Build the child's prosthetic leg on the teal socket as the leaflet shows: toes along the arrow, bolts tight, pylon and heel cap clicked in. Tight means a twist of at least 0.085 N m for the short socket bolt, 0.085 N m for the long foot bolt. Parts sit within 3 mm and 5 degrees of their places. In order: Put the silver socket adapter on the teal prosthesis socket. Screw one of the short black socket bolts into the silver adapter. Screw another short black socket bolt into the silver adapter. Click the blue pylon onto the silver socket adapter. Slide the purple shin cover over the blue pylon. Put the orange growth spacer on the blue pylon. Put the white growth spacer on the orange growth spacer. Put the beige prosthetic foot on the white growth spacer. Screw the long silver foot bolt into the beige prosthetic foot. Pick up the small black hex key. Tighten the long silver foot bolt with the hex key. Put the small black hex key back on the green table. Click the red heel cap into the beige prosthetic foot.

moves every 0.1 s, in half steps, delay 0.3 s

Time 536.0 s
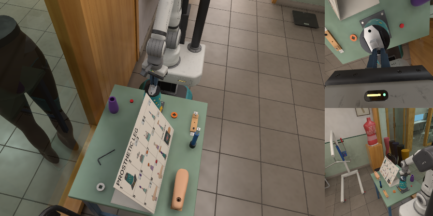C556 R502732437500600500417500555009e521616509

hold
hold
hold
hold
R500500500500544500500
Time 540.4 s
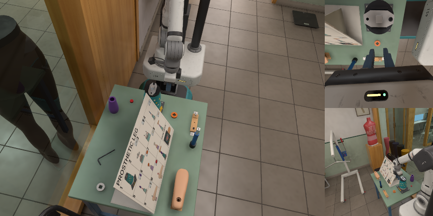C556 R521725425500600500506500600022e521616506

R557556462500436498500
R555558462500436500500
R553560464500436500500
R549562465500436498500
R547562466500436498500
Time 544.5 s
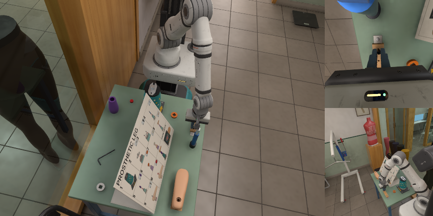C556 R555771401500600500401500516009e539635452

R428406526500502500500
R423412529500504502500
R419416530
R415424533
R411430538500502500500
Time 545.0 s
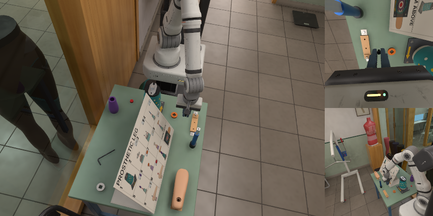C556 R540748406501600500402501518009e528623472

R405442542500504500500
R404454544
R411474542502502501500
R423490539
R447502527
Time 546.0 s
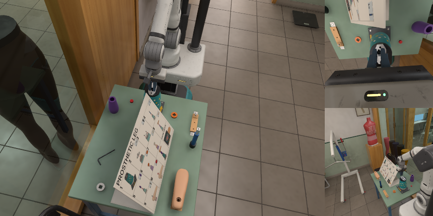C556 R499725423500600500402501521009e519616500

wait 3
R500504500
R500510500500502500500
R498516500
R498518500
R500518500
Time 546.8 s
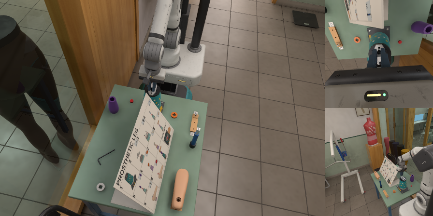C556 R499726423500600500402500521009e519616500

R500516500
R500510500
R500506502
hold
hold
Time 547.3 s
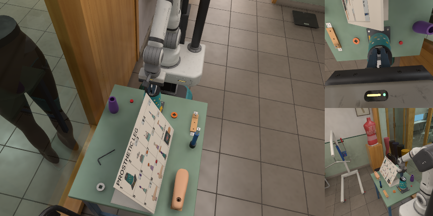C556 R499730423500600500402500522009e518617497

hold
R500500502500500500510
R500500502500500500503
R499502506
R496504515
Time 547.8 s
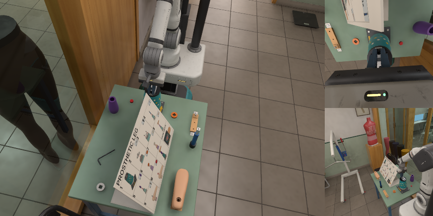C556 R499731423500600500402500522008e518617497

R490504509
R485504489
R491502471
R504502472
R515500501
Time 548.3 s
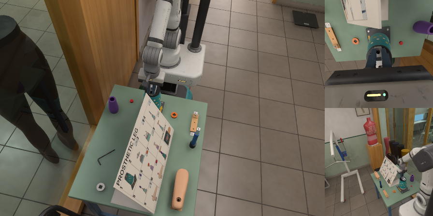C556 R498731424501600499402501522013e518616498

R519498528
R508500541
R498500544
R489498507
R481500472
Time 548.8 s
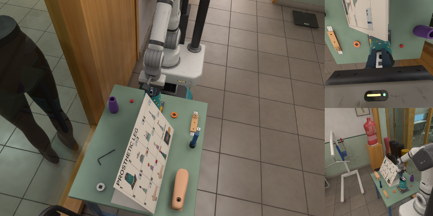C556 R499732422499600498402500521013e518617496

R489500464
R504500474
R514500499
R517498527
R510500541
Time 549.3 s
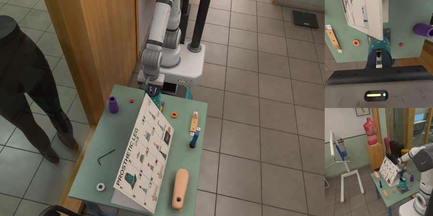C556 R498732421501600500402501522011e517617495

R499498539
R488498501
R482500469
R489500464
R504500474
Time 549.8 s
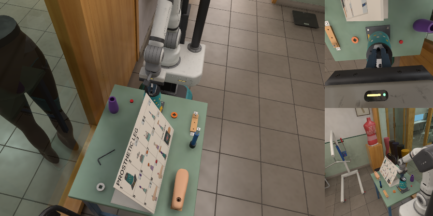C556 R499731426500600499402500522012e518616499

R515500501
R517500529
R510500541
R499500537
R486500501
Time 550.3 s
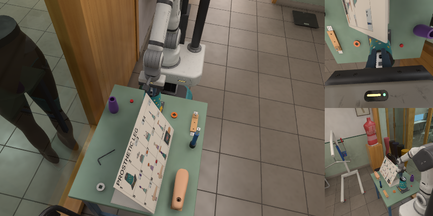C556 R499731420500600499402500522013e517617494

R483500471
R489500462
R504500472
R515500501
R517498529
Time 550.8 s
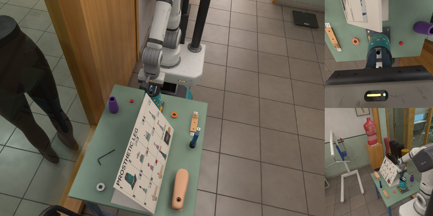C556 R498731422501600500402501522012e518617496

R508500541
R498500542
R488498503
R483500471
R489500464
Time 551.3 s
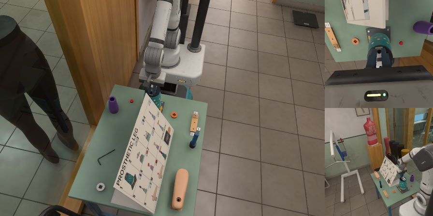C556 R499732425499600499402500522011e518616498

R504500474
R515500501
R517500529
R508500541
R499500537
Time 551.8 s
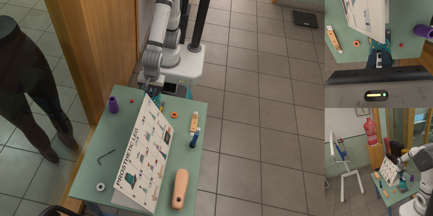C556 R499732420500600500402500522012e517617494

R488500501
R483500471
R489500464
R504500472
R515500501
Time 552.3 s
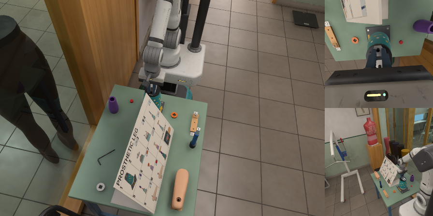C556 R499732424500600500402500522013e518616498

R517498529
R508500541
R499500539
R488498503
R483500471
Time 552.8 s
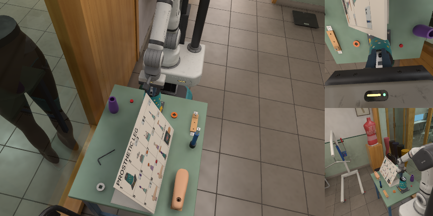C556 R499732423499600499402499521012e518617496

R489500464
R504500472
R514500499
R517500529
R511500536
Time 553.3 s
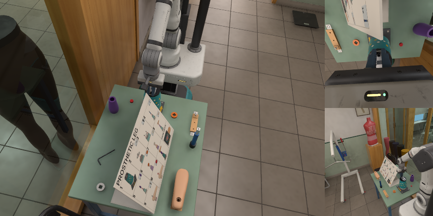C556 R498731421501600500402501522011e517617494

R503500530
R498502527510502498488
R500502525510502498500
hold
hold
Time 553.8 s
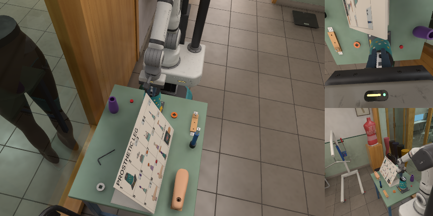C556 R499731420499600496402500521011e518617497

hold
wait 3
R503502520
R501502512
R499502504
R497500497506500499515
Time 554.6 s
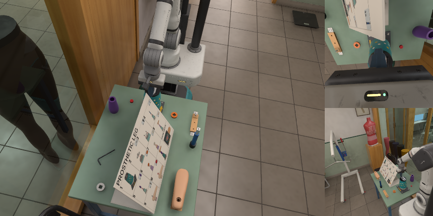C556 R498731420499600496402500522000e518617496

hold
hold
R500500500
hold
hold
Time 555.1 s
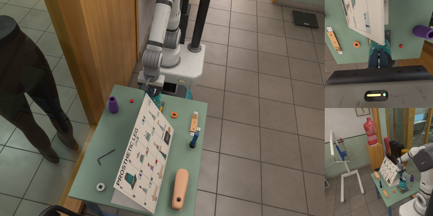C556 R498731420500600499402500522008e517617494

R500500502
R502500508
R504500516
R505500519
R504500517
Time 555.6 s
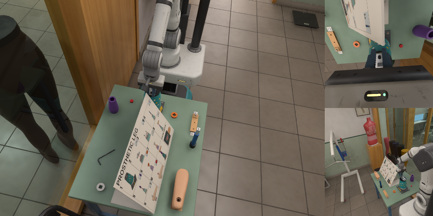C556 R498732420500600500402500522015e517617493

R503500512
hold
hold
R500500500500500500485
hold
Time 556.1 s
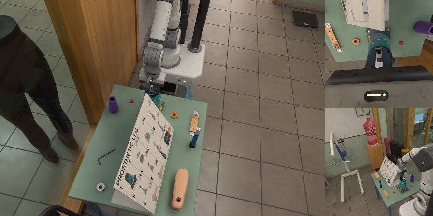C556 R499732424500600500402500522015e518617497

hold
hold
hold
hold
hold
hold
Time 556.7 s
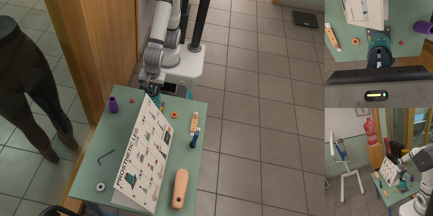C556 R499732424500600500402500522008e518617497

R500500500500538500500
R500500500500578500500
R500500500500596500500
R500500500500468500500
hold
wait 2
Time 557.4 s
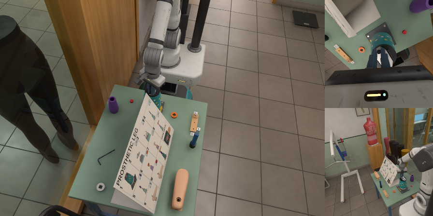C556 R499732424500600500422500563009e518617497

hold
R500500500500542500500
R500500500500586500500
R500500500500604500500
R500500500498606500500
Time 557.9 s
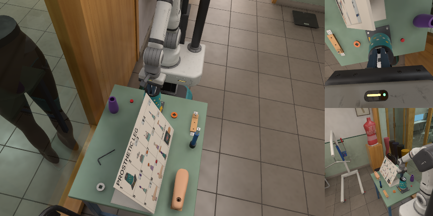C556 R499732424500600500407500537008e518617497

R500500500498606500500
R500500500500598500500
R500500500500562500500
R500500500500524500500
hold
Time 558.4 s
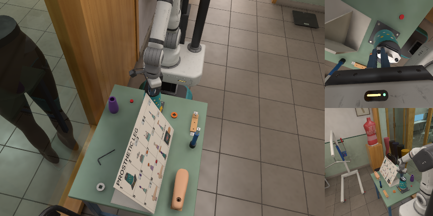C556 R499732424500600500475500597008e518617497

hold
R500500500500500500510
R500500500500500500504
hold
hold
hold
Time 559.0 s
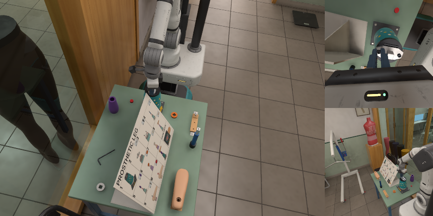C556 R499732424500600500493500600008e518617497

hold
R500494500
R500486500
R505472497500498500500
R514464488500492500521
R528460473500482500500
R545462458500470500500
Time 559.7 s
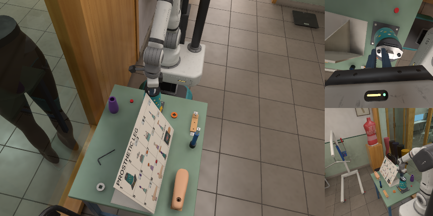C556 R499730424500600500493500600012e518617497

R560468444500458500500
R571478437500448500500
R574488433502444500500
R576496432501444498500
R576502430500444498500
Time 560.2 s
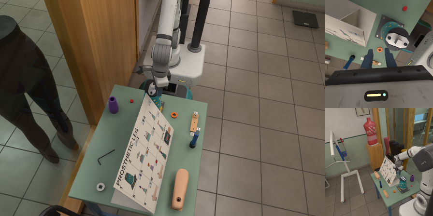C556 R508721415499600500472500596033e520617497

R576508432500444498500
R577516434500444500500
R575522434500444500500
R575528434500446498500
R571534437500448498500
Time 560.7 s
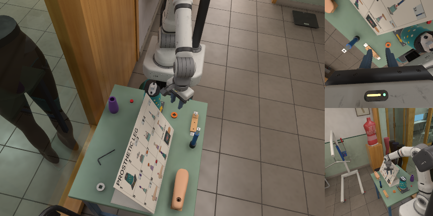C556 R529720397500600500428500569033e523620481

R563538446500454498500
R551536457500464498500
R533528474498478499500
R517518486498490500500
R507508494
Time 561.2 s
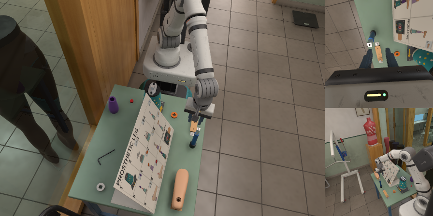C556 R548728381500600501404500527033e531628463

hold
hold
hold
hold
R499506504500506500497
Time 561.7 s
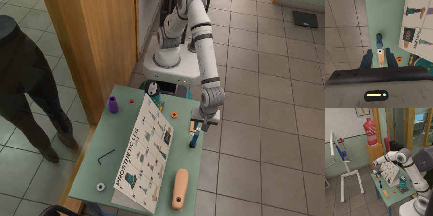C556 R553733377500600500401500517033e534631458

R498516507500512500500
R498528507500514500500
R498540507500512500500
R499544504
R500542502
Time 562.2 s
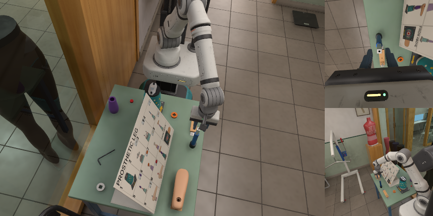C556 R553735378500600500403500523030e534631458

R500530500
R500516500
hold
R500502500
R500500500500500500469
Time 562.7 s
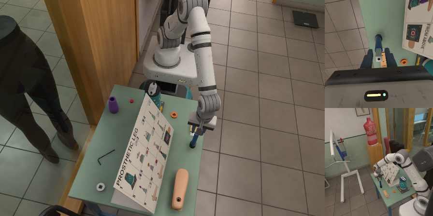C556 R553745378500600500404500527030e535633454

hold
hold
hold
hold
hold
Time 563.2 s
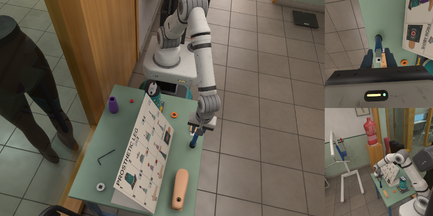C556 R553745378500600500404500527030e535633454

hold
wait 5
R500492500
R499480502
R491456506
R482434513
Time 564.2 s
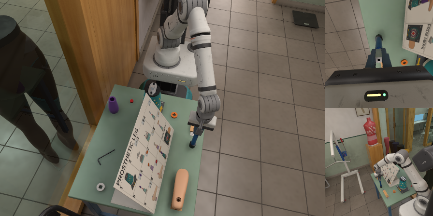C556 R553745378500600500404500527014e535633454

R471416526
R459406535
R447406544500498500500
R440410550
R437416554502498500500
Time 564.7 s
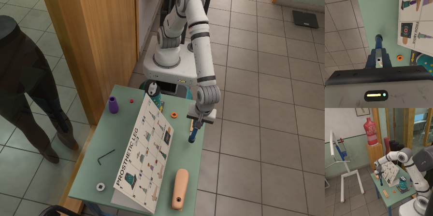C556 R549732381500600500404500526014e532628462

R434420557
R430424558
R428428561500498502500
R427434563
R423438566500498500500
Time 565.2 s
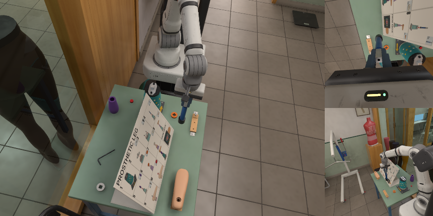C556 R533709394501600500403501525014e524619483

R420446569502498500500
R420456569
R427474563500498502500
R438488556
R458500537
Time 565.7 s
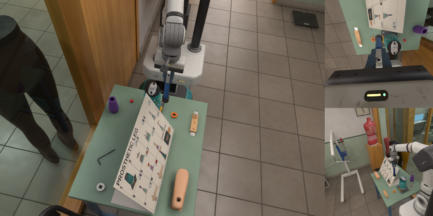C556 R513691411501600500403501523014e521616503

R476506520
R489506507
hold
hold
hold
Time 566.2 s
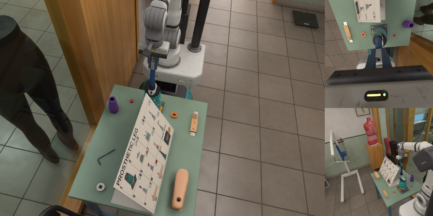C556 R499688423500600499402500522014e522616514

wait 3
R501502506
R503508514
R508512525
R510516531502498500500
R507518527
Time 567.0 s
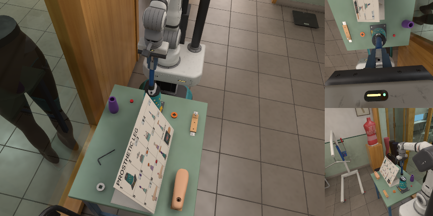C556 R499689424500600500402500522014e522616514

R504516516
R501514506
R500512502
R500508500
R500504500
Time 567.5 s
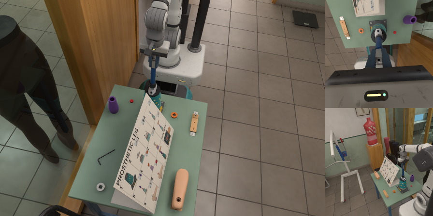C556 R500693430500600500402500521014e524616519

R500502500
hold
hold
hold
R500502500498500500508
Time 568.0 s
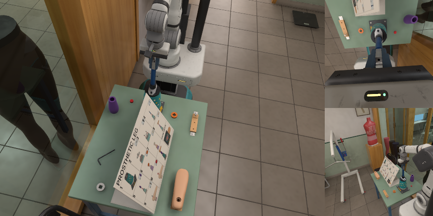C556 R500695430500600500402500521014e524616519

R500506500
R500512500
R500518500
R500520502
R500518502
R500522502
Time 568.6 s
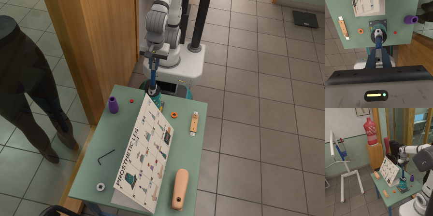C556 R500697430500600500402500521014e524616519

R500522500
R500524500
R500528498
hold
hold
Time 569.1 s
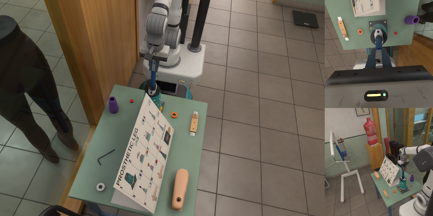C556 R501699430500600499402500521014e524616518

hold
R502522500502500500490
R502518500
R502510500
R502502500
R502496500
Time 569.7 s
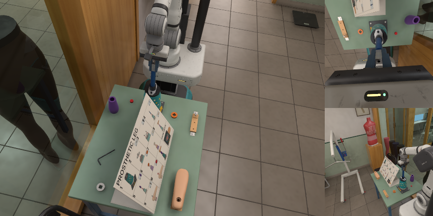C556 R500699430500600499402500521014e523616518

R502492500
hold
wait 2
R502496500
R500500500502500501512
hold
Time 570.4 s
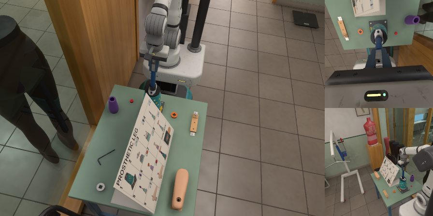C556 R500699430500600499402501521014e524616519

hold
hold
hold
hold
R500494500
R500484500
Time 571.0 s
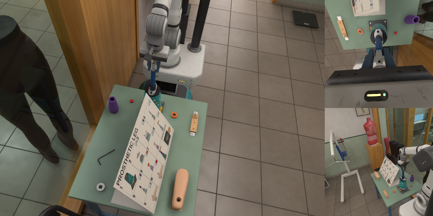C556 R500699430500600500402500521026e523616518

R500472500
R500460500
R496452501
R488450503500502500534
R466456504500504500500
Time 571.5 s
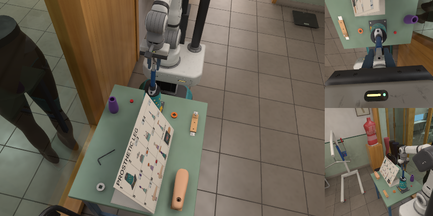C556 R500695430500600500402500521026e524616519

R443468504500508500500
R420492503500512500500
R406516502500516500500
R405542500500518500500
R413564497500518500500
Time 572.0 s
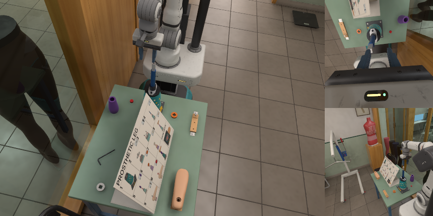C556 R491684431500600500403500525046e525616519

R422580494500518500500
R430590492500518502500
R440598490500518502500
R448602490500518502500
R454606489500518500500
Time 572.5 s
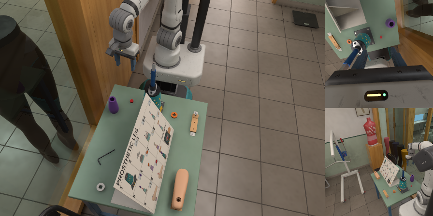C556 R468699430501600500409501541060e520616507

R460606489498518500500
R467608490499518502500
R473608490500516502500
R479600491500514500500
R484586494500510500500
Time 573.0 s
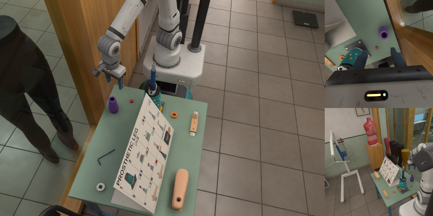C556 R455727428501600500417501556060e507618491

R491558496498506500500
R498536499
R500516500
hold
hold
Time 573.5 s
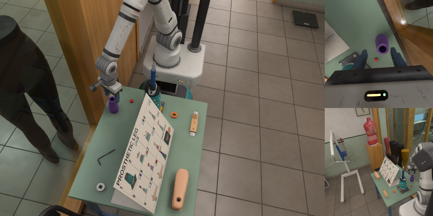C556 R451749426501600500423501564060e495625478

R500498500500502500500
hold
hold
R499504504500500500496
R496510509
R495520512
